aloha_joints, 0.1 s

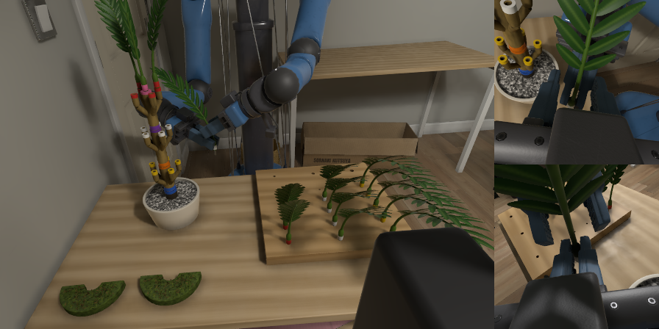R joints 23 7 103 67 -86 -66, 564 -202 887, 55 76 -34, 81 -58 -1, 10. L joints -24 51 48 57 -98 -84, 567 -201 931, -38 -75 -55, -89 45 1, 40. Torso joints 578. Base. Camera 1266 -165 1264, -84 6 -55, 11 99 -6
[-0.413, 0.885, 0.839, 1.003, -1.702, -1.464, 0.42, 0.409, 0.131, 1.798, 1.169, -1.507, -1.155, 0.11, 0.578, 0.000, 0.000, 0.000]

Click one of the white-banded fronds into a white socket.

[-0.380, 0.896, 0.867, 1.030, -1.747, -1.447, 0.77, 0.409, 0.131, 1.798, 1.168, -1.507, -1.154, 0.00, 0.578, 0.000, 0.000, 0.000]
